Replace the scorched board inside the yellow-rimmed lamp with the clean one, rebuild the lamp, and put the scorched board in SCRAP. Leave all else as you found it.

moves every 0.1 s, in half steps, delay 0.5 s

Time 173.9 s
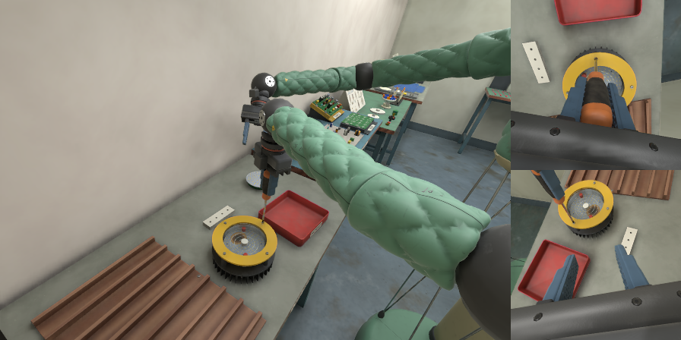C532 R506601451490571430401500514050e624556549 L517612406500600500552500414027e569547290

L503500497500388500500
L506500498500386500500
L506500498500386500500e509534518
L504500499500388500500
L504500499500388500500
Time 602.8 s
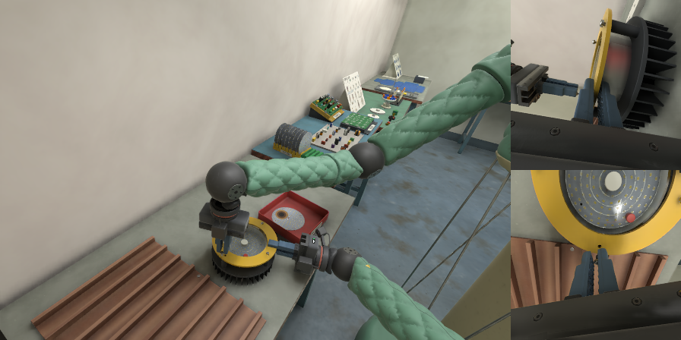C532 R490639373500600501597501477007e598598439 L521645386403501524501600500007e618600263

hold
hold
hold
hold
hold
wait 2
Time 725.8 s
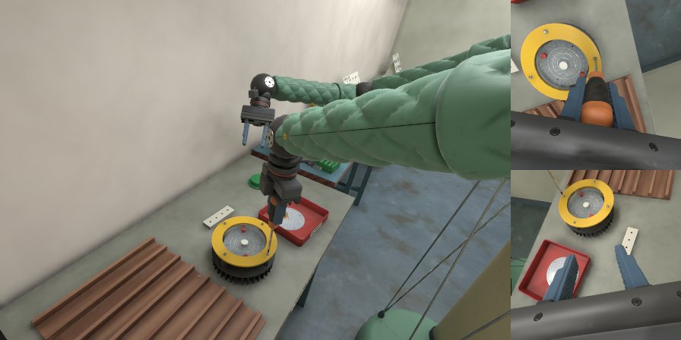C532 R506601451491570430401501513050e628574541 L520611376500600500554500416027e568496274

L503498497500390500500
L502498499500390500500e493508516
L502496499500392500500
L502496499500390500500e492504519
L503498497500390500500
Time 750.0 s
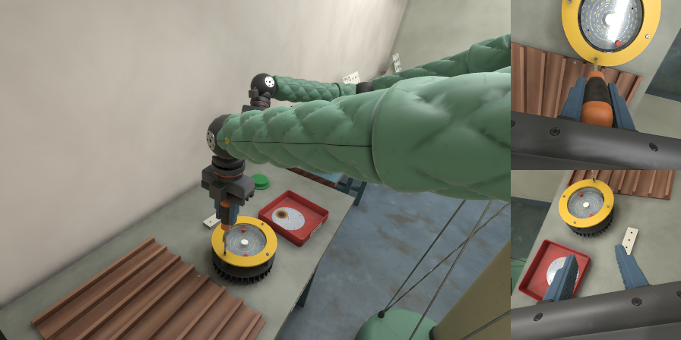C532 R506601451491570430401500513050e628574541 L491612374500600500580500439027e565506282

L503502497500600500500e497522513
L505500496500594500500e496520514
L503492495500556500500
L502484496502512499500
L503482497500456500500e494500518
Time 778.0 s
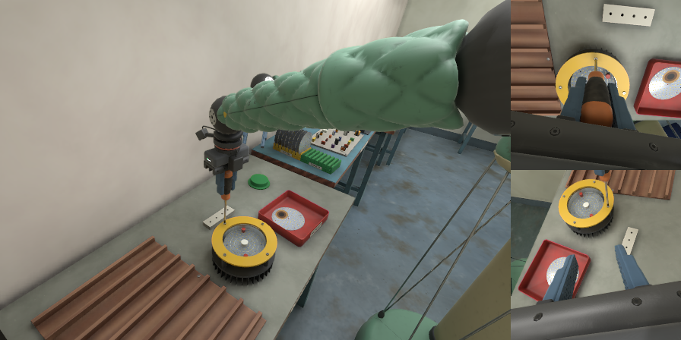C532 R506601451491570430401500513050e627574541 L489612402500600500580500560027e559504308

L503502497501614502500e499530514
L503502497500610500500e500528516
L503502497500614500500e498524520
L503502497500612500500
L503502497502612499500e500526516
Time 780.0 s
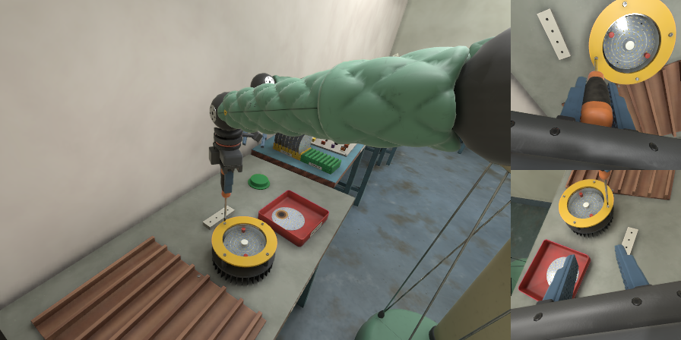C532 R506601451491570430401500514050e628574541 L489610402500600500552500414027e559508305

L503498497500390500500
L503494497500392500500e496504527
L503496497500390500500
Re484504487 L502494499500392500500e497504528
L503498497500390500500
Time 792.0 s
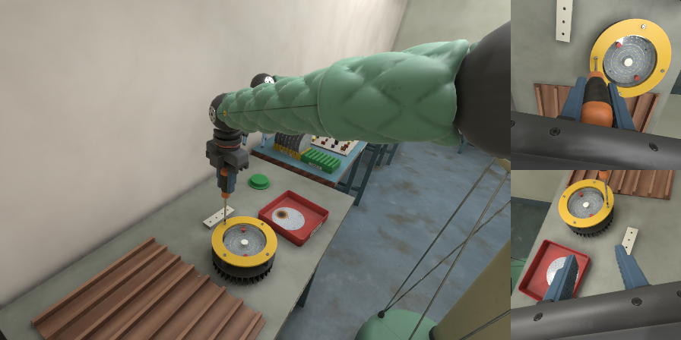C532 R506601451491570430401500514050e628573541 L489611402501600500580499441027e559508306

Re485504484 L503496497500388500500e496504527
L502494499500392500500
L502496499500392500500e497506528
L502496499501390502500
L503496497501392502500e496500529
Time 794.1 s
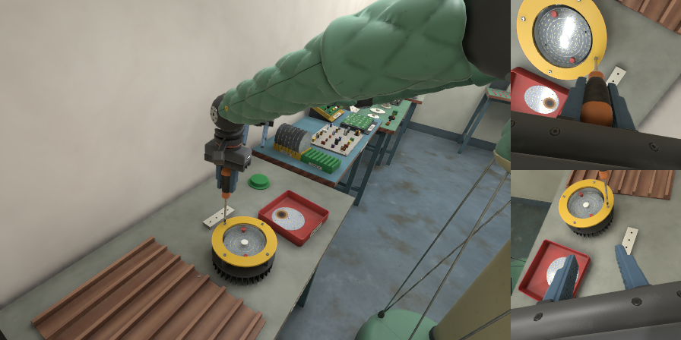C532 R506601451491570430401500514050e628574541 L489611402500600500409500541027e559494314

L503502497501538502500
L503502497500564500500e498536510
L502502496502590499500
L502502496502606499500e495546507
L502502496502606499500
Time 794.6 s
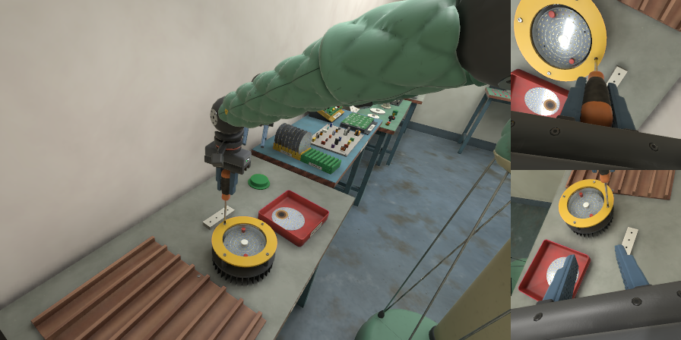C532 R506601451491570430401500514050e628574541 L489613403500600500412500547027e559495314

L503502497501606502500e498536510
L503502497501606502500
L503502497500608500500e499536511
L503502497500606500500
L502502496500608500500e499538508
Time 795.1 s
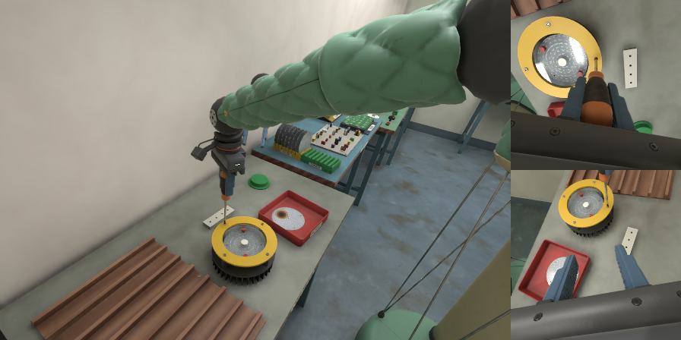C532 R506601451491570430401500514050e627573541 L489613402501600500470500595027e558499311

L502502496501610502500
L502502496502610499500e499538511
L503502497500608500500
L503502497500608500500e500528516
L503502497501608502500
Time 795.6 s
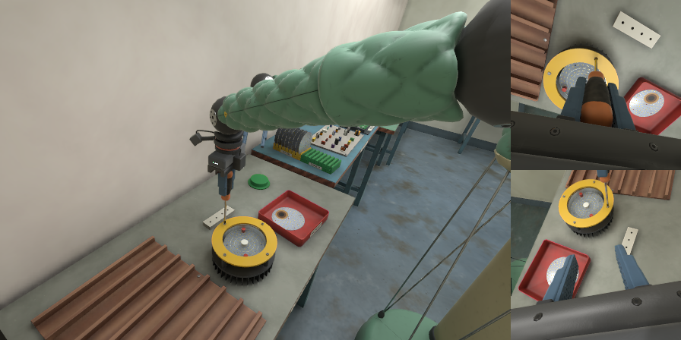C532 R506601451491570430401500514050e627574541 L489613402500600500560500580027e559503309

L503502497500608500500e498532517
L503502497500606500500e498528520
L502502499500608500500
L503502497500606500500e500528516
L503502497500608500500
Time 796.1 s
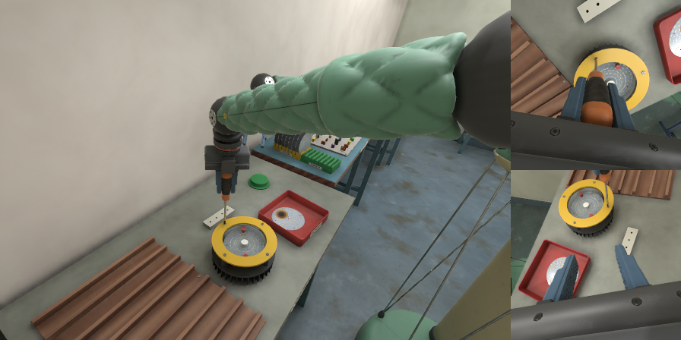C532 R506601451491570430401500514050e627574541 L489613402501600500600499506027e559506307

L503502497501608502500e497530518
L503502497500608500500
L503502497500608500500e498528520
L503502497500608500500e499522518
L503500497500600500500
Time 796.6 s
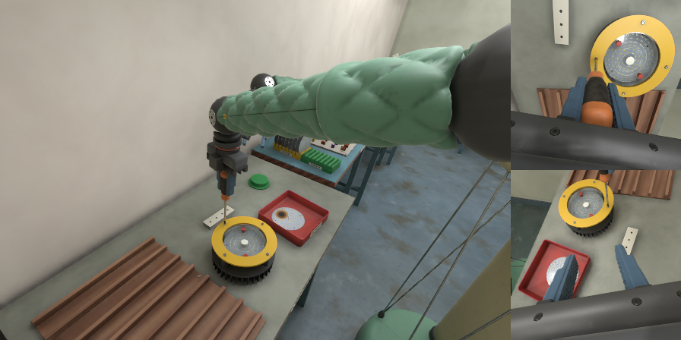C532 R506601451491570430401500513050e627574541 L488613402500600500562500422027e559509307

L503492497500562500500
L503484497500512500500
L503482497501456502500e497504518
L503488497501414502500e498500520
L503494497500396500500e497504525
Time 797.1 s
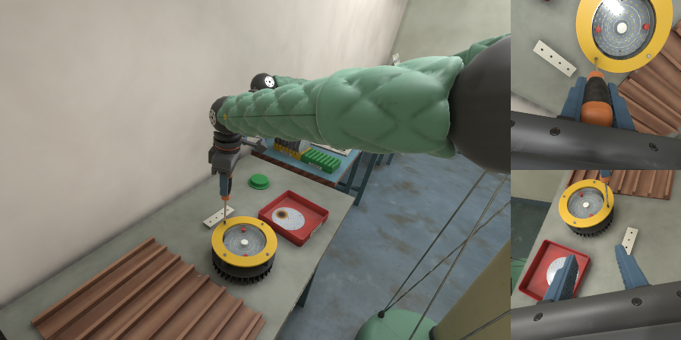C532 R506601451491570430401500514050e627573541 L489613403500600499464500407027e559512306

L503494497500390500500
L503498497500392500500e496512527
L502498496500392500500
L502496496500392500500e496508527
L503496497500390500500
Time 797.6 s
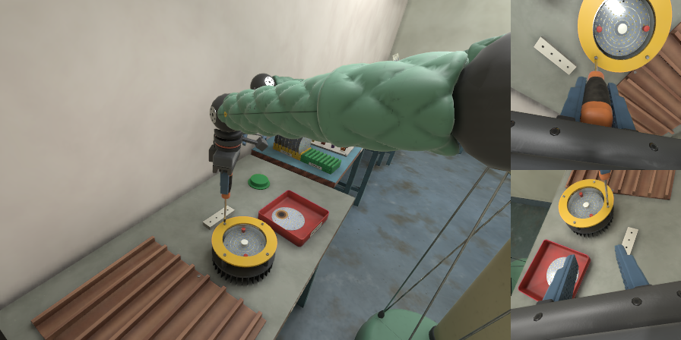C532 R506601451491570430401500514050e628573541 L489611402500600500505500400027e559509305

Re484504487 L503494497500392500500e496504527
L505496496500392500500
L503494497500388500500e496502527
L503496497500390500500
L502496499500390500500e496508527
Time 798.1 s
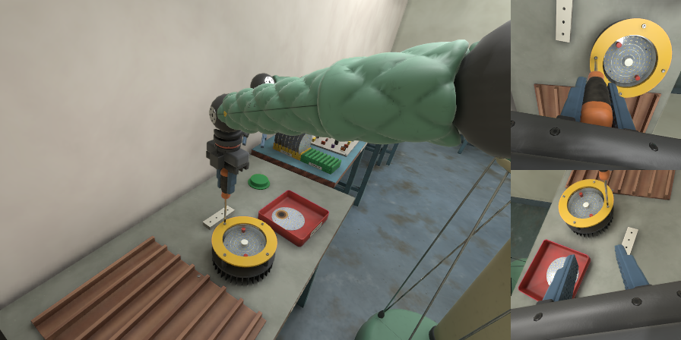C532 R506601451491570430401500514050e628573541 L489611402500600500586500449027e559507306

L503496497500390500500e499506527
L503496497500390500500
L503498497500390500500e497506528
L502494499500392500500
L503494500500392500500e497500531
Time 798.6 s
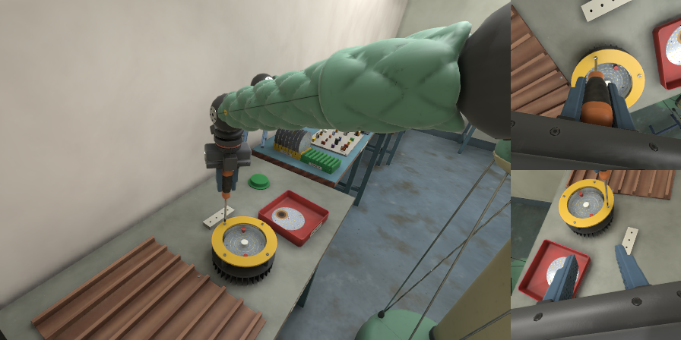C532 R506601451491570430401500514050e627574541 L489611402500600500590500544027e559504307

L504496499500390500500
L503494497500390500500e497502528
L502500496500390500500
L502494499498392501500e498504530
L503498497498390501500e498502532
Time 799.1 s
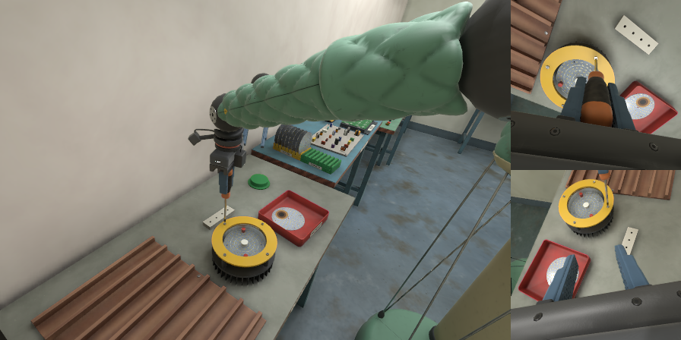C532 R506601451491570430401500514050e627574541 L489611402501600500513500599027e559500310

L503496500501396502500
L502494499501436502500e497508525
L503496497500476500500
hold
hold
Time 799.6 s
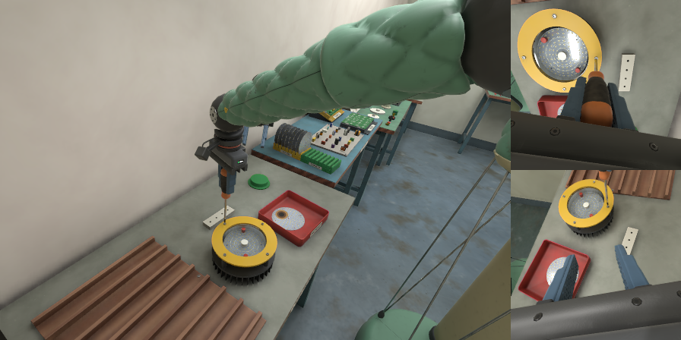C532 R506601451491570430401501513050e627574541 L489611402500600500424500565027e559495313

L502502496
L503506495
L503508495500502500500
L502508496500508500500
L503504497500522500500
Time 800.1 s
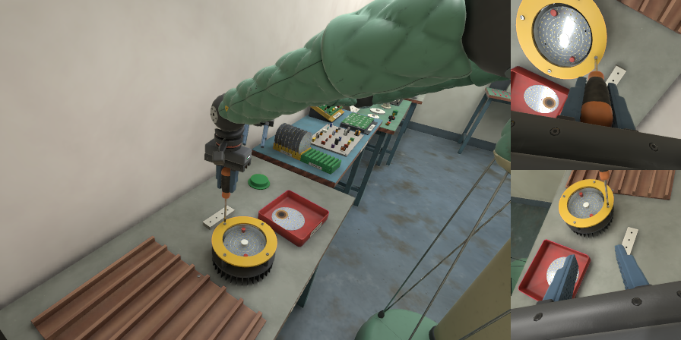C532 R506601451491570430401500514050e627573541 L489611403500600500409500541027e559493314

L505502496498536501500
L502502496500564500500e497534513
L502502496499590498500
L502502496499604498500e498542510
L503502497500608500500
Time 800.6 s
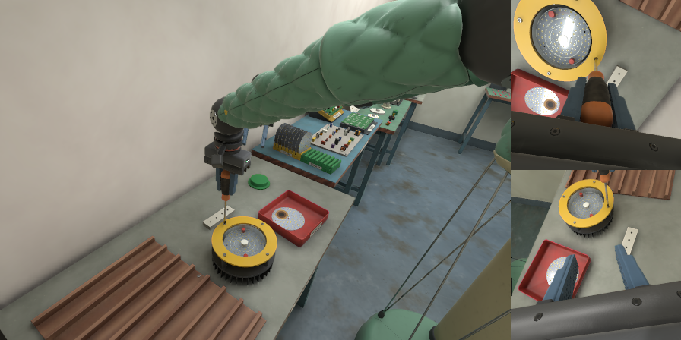C532 R506601451491570430401500514050e627573541 L489613402500600500412500547027e559495314

L503502497500606500500e498540510
Re487504484 L503502497500606503500
L503502497500608500500e497540513
L503502497500606500500
L503502497500608500500e497534513
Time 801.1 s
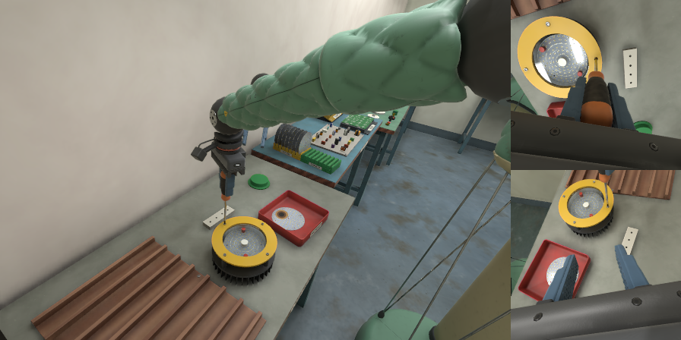C532 R506601451491570430401500514050e627574541 L489613402501600500470500595027e559499311

L502502496500606500500
L503502497500606500500e499534514
L503502497500606500500
L503502497500608500500e498532517
L503502497500608500500
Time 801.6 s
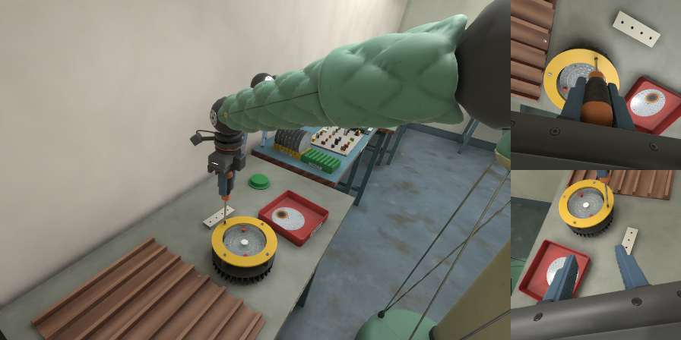C532 R506601451491570430401500514050e628573541 L489613402500600500561500579027e559504309

L503502497500606500500e500528516
L503502497500608500500
L503502497500608500500e498528520
L503502497500606500500
L503502497500606500500e498528520
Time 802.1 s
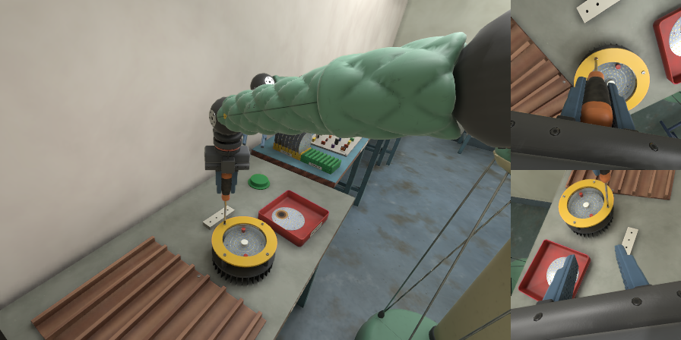C532 R506601451491570430401500514050e627574541 L489613402501600500600499496027e559507307

L503502497500604500500
L504502499500606500500e499524518
L504502499500608500500
L503502497500606500500e499524518
L503500497500600500500
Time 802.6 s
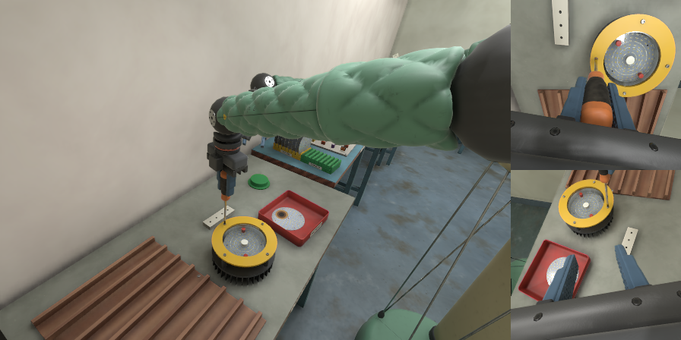C532 R506601451491570430401500514050e628574541 L488613402500600500554500416027e559510306

L503492497500562500500
L503484497500512500500
L503482497500456500500e498500520
L506488498500414500500e496504524
L504492499498394501500e497506525
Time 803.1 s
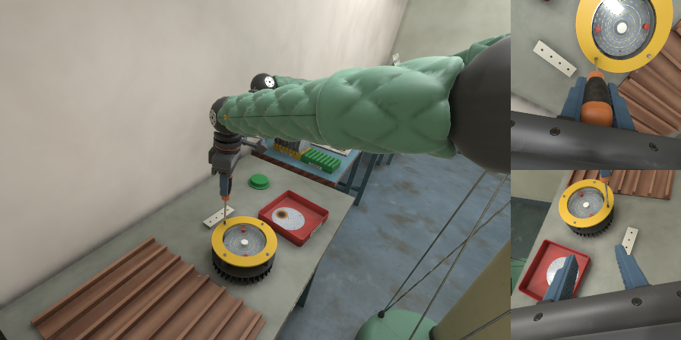C532 R506601451491570430401500514050e628573541 L489613403500600500464500407027e559512306

L503496497498390501500e497508525
L500496497500392500500
L500496497500390500500e499510521
L502498496500390500500e497504525
L503496497500390500500
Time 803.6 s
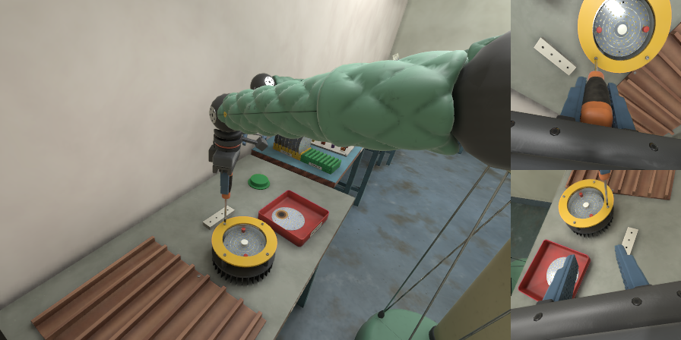C532 R506601451491570430401500514050e628574541 L489611402500600500505500400027e559509305

L505496496500392500500e498506523
L503494497500392500500
L503494497500390500500e496506527
L503498497500390500500
L502496499498390501500e497506525
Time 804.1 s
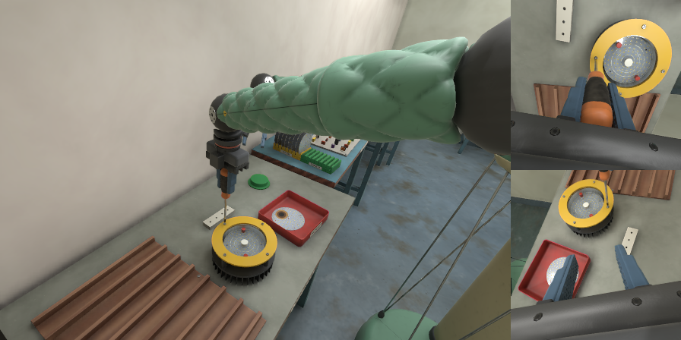C532 R506601451491570430401500513050e628574541 L489611402500600500581499442027e559507306

Re487500487 L503496497500392500500e497504528
L503496497500390500500
L503496497500390500500e499504524
L503494497500390500500
L503496497500392500500e497504528
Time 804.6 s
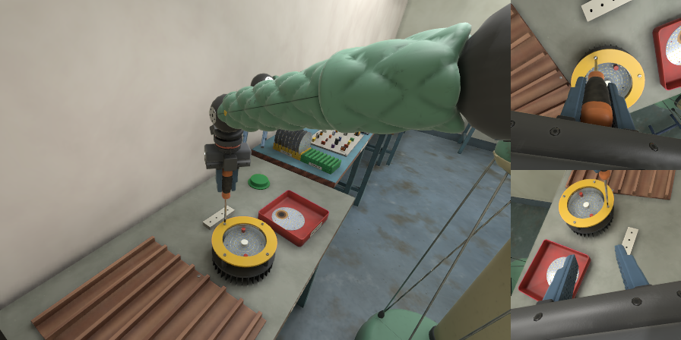C532 R506601451491570430401500514050e628574541 L489611402500600500590500543027e559504308

L504498499500394500500
L502494499498392501500e498500530
L503496497500388500500
L502494499500390500500e498498532
L503498497500392500500
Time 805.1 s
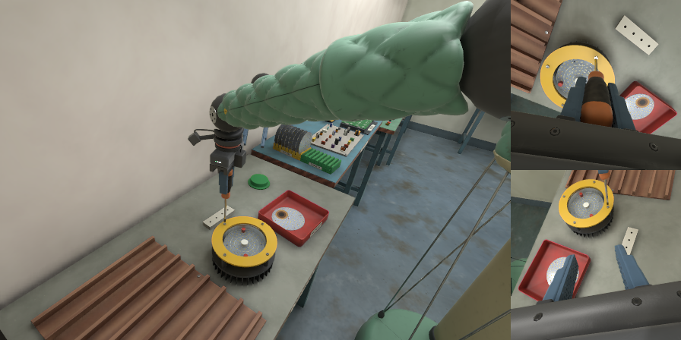C532 R506601451491570430401500514050e628574541 L489611402501600500512500599027e559500310

L502494499500398503500
L503496497500434500500e499508524
L502496499500474500500
hold
hold
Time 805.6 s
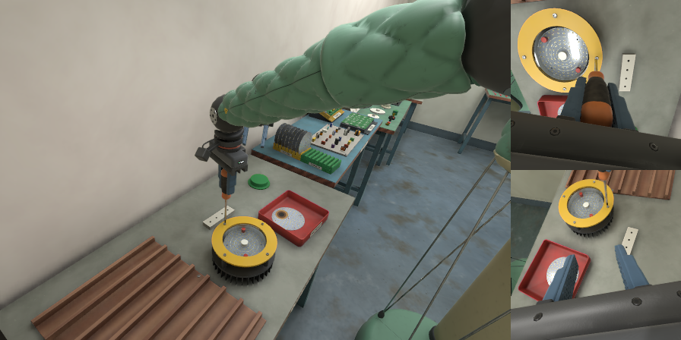C532 R506601451491570430401500514050e628574541 L489611402500600500425500566027e559495313

L503506497500504500500
L503514497500510500500
L503512497500520500500
L503502497500536500500
L503502497501566502500e498536507
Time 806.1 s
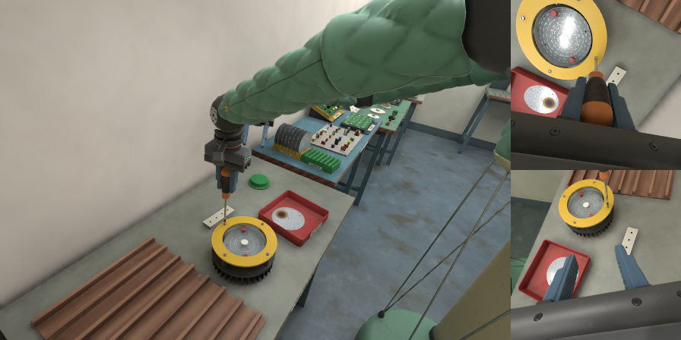C532 R506601451491570430401500514050e628573541 L489611402500600500409500541027e559493315

L502502496501594502500
L502502496500606500500e497546505
L502502496500610500500
L503502497500610500500e498542507
L503502497500608500500e499538508
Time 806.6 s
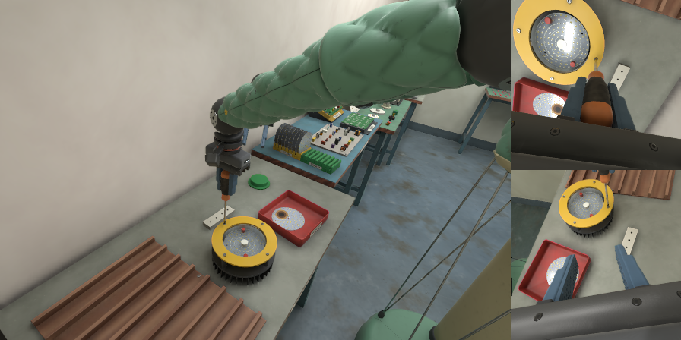C532 R506601451491570430401500514050e627574541 L489613402500600500424500565027e559496314

L502502496500610500500e499538508
L502502496502610499500e499538508
L502502496500612500500
L503502497500612500500e499534514
L503502497500610500500
